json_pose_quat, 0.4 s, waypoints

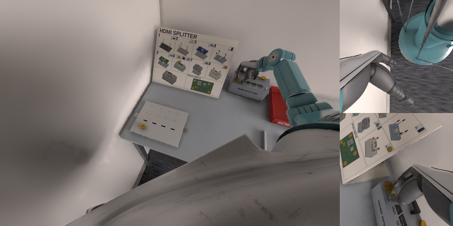R 437 -622 952, 2 1 -100, 98 -17 2, 16, tips 15 25 124, 15 68 125, 7 44 74. L -23 257 644, -71 0 -70, -70 3 71, 96, tips 15 12 123, 21 -106 124, 4 -106 125. Base. Head -26 57. Camera 94 -30 1480, 49 -23 -84, -43 -90 0
{"right": {"position": [0.437, -0.622, 0.952], "rotation": [0.004, 0.765, 0.643, 0.009], "gripper": 0.016, "thumb": [0.015, 0.025, 0.124], "index": [0.015, 0.068, 0.125], "middle": [0.007, 0.044, 0.074]}, "left": {"position": [-0.023, 0.257, 0.644], "rotation": [0.277, 0.644, -0.661, -0.268], "gripper": 0.096, "thumb": [0.015, 0.012, 0.123], "index": [0.021, -0.106, 0.124], "middle": [0.004, -0.106, 0.125]}, "base": [0.000, 0.000, 0.000], "head": [-0.445, 1.001]}

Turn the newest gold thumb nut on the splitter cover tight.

{"right": {"position": [0.448, -0.618, 0.953], "gripper": 0.017, "index": [0.015, 0.069, 0.125]}, "left": {"position": [-0.022, 0.257, 0.644]}, "head": [-0.443, 1.001]}
